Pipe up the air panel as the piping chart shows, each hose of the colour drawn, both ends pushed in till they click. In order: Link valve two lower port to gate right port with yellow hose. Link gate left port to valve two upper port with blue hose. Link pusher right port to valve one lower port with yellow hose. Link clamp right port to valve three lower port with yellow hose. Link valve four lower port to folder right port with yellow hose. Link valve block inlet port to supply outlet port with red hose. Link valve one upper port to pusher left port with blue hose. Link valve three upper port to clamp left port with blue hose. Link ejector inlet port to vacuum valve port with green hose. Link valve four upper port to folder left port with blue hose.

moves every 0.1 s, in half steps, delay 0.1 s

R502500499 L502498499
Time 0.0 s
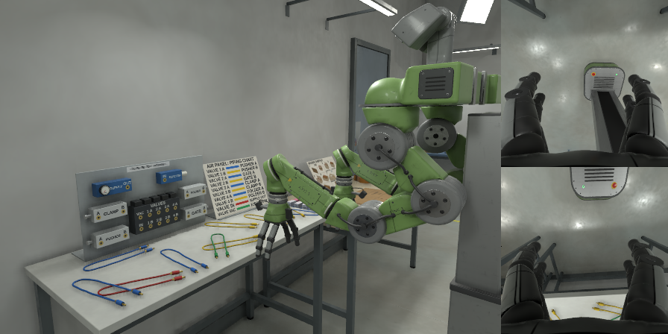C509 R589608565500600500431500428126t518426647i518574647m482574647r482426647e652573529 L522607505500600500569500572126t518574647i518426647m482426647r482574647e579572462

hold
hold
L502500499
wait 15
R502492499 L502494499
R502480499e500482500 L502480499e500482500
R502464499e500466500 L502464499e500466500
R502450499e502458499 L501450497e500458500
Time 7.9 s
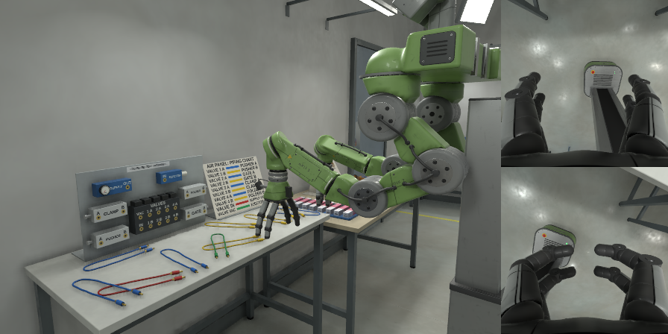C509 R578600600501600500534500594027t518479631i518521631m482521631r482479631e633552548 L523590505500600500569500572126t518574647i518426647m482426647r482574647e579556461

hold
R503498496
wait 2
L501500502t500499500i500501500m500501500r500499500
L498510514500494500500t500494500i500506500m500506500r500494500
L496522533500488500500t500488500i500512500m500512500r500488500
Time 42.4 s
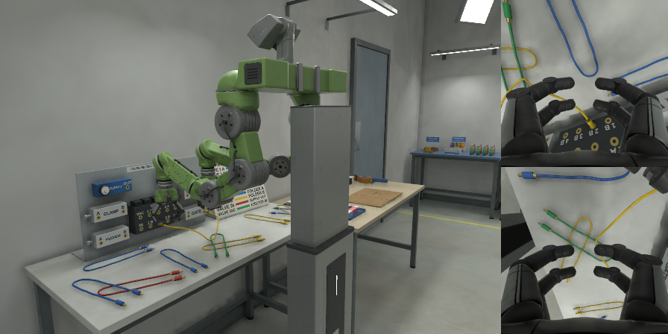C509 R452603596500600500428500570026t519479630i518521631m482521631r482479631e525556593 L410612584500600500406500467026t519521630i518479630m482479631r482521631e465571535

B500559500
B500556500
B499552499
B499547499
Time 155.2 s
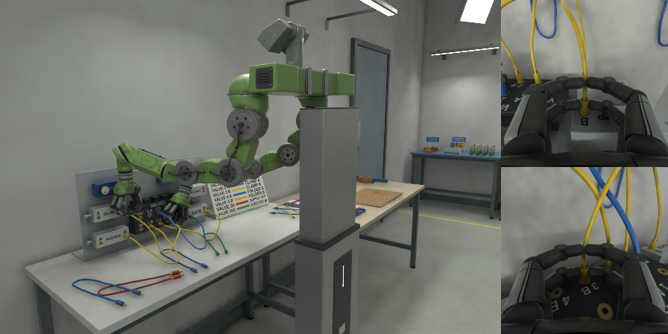C509 R409626623466588467443453432000t519493631i518507631m482510630r482488630e504562624 L376602583497600502435500424000t519508631i518493632m482489630r482512630e447553554

R486490513r500531475
R488490512 L487492515
R495494507 L494494510
R503498501 L502498504
R503498501 L502498504
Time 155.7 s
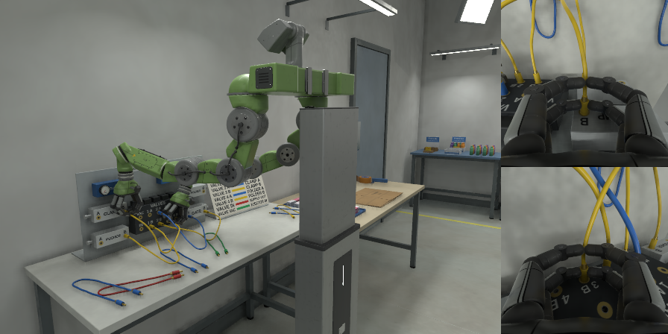C509 R409626623466588467443453432000t519493631i518507631m482510630r482488630e505563624 L376602583497600503435500424000t519508631i518493632m482489630r482512630e448553554

R503498501
Lm500529476
hold
L503498501
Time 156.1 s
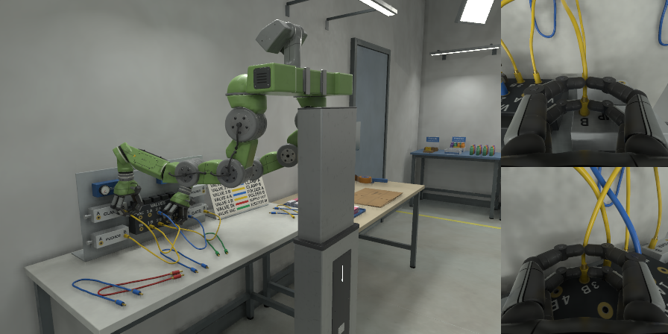C509 R409626623466588467444453432000t519493631i518507631m482510630r482488630e505563624 L376602583496600503435500424000t519508631i518493632m482489630r482512630e449554554

hold
hold
hold
hold
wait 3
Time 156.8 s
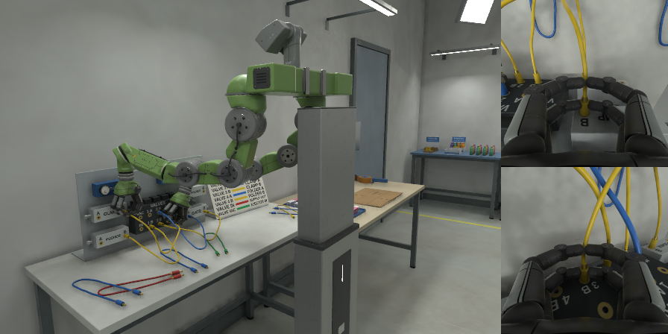C509 R409626623466588467444453432000t519493631i518507631m482510630r482488630e506563624 L376602583496600503435500424000t519508631i518493632m482489630r482512630e449554553

hold
Rt499518485i500471476m500474480r500528479 Lt499481484i500528475m500526479r500474480
R504498500t500508492i500485488m500486490r500516490 L503498501t499491492i500514488m500514491r500485491
Rt500495498i500503497m500501498r500501498 L502498504t499504498i500497497m500499499r500499499
Rt500492499i500509499m500506500r500496500 Lt499507499i500491499m500495501r500504501
Rt500491501i500510500m500506501r500495501 Lt500508500i500490499m500494501r500505501
Ri500509501m500506501r500496501 Lt500506501m500494501r500504501
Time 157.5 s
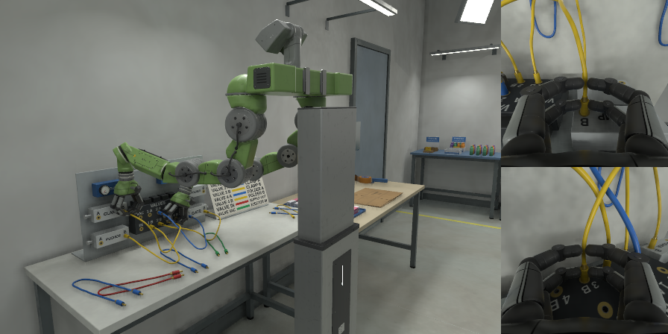C509 R410626623466588467444453432005t519489629i518510630m482512629r482487630e506564624 L376602583496600503435500424005t518511629i518491630m482488630r482513630e449554553

Rt500498501i500503501m500502501 Lt500502500i500497500m500497500
Rr500499500 Lm500499500r500501500
Ri500498500r500501500 Lt500499500m500501500r500499500
R505498497t500501500m500499500
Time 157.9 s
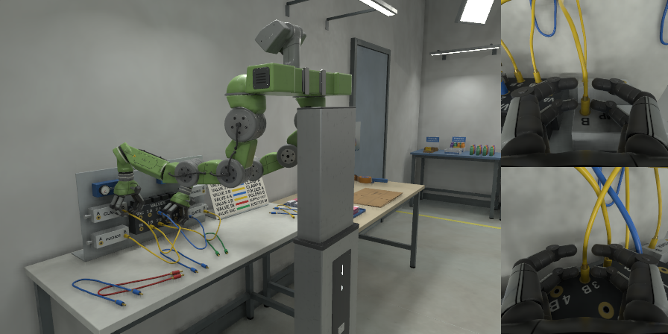C509 R410626623466588467444452432018t519483631i518517631m482517631r482483631e506564624 L376602584496600503435500424017t518517630i518483630m482483631r482517631e449554554

L504496498
R504496500 L504496498
R509488500 L507490497
R516480501 L512478492
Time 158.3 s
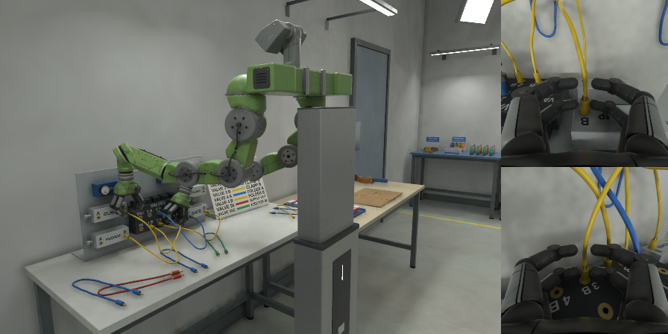C509 R410626623466588467444452432016t519484631i518516631m482516631r482484631e506564624 L376602583496600503435500424016t518516630i518484630m482484631r482516631e449554553

R521474501505500496500 L518468487
R521472503513500489500 L525464483
R519474502521500483500 L522470485
R514476502525500479500 L512484492
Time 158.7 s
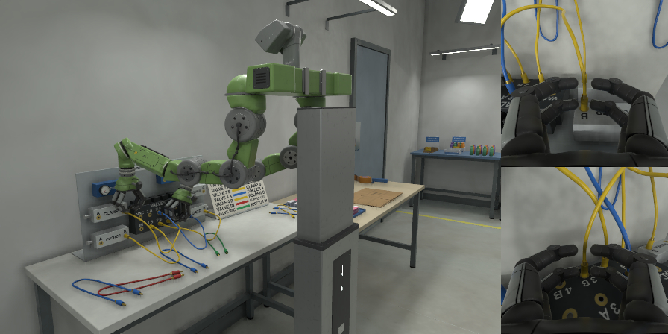C509 R414621624470591472442459430016t519484631i518516631m482516631r482484631e508563622 L379595581496600504435500424016t518516630i518484630m482484631r482516631e452552551

R510476502528500475500
R508474503527500473500 Lt500501500i500499500m500499500r500501500
R508466503523502473500 L506500504500496500500t500505500i500495500m500495500r500505500
R511456504520504472500t500499500i500501500m500501500r500499500 L512500507500492500500
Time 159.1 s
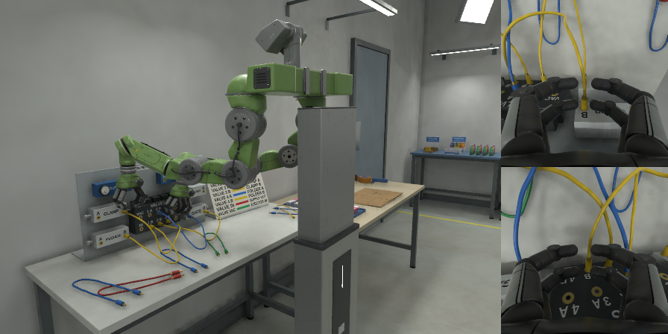C509 R416616625487599491436484424016t519484631i518516631m482516631r482484631e500554618 L380595580496600504435500424017t518516630i518483630m482483631r482516631e453552551

R526460512514520478500t500495500i500505500m500505500r500495500 L532502525500478500500
R551476527507546488500 L558510545500456500500
R571496541502566495500 L575516563499442498500
R582502549499576498500 L581516570499436498500
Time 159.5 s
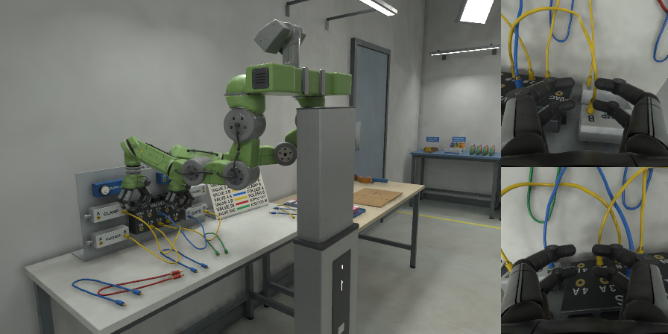C509 R421610628499600500424499435023t519480631i518519631m482519631r482481631e499549617 L385596585496600503450500414026t518521630i518479630m482479631r482521631e457552553

R585508552499580498500 L582518573499434498500
R585510552499584498500 L584522572499432498500
R583510551500584500500 L581522572501430497500
R582508549500584500500e563518511 L580522568501432497500
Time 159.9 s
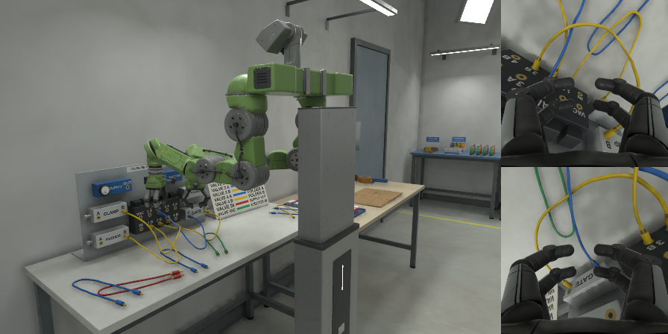C509 R438611639500600500401500488026t519479631i518521631m482521631r482479631e513554620 L402600601496600500496499400026t518521630i518479630m482479631r482521631e467552557

R582508549499582498500e532512507 L580520568501434497500e527500523
R582508549499582498500 L581520570502434499500
R584510550500582500500 L581522572502432499500e521512525
R585508552500584500500 L584520572502430499500
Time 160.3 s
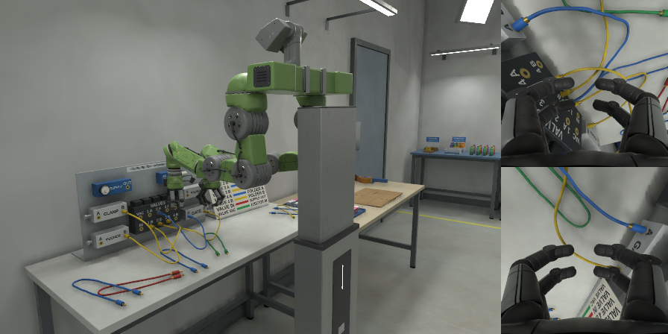C509 R457613651500600500415500553026t519479631i518521631m482521631r482479631e530558622 L421606618497600498549500413026t518521630i518479630m482479631r482521631e475552563

R585508552500584500500 L581518572504430498500
R582508549501582497500e547512501 L578518569504432498500
R581508547501580497500e540520500 L579520566502434499500
R579508548499580498500e538518501 L580520568502434499500
